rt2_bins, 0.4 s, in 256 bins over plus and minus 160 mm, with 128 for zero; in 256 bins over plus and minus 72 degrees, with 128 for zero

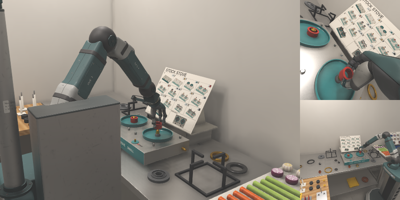R 269 -557 143, 0 0 -100, 32 -95 0, 35, tips 15 21 124, 25 70 125, 6 70 125. Base. Camera -875 289 695, 79 -55 -29, -57 -82 1

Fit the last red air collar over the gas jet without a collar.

0 128 127 117 128 127 127 202 128 128 128 128 128 128 128 128 128 128 128 128
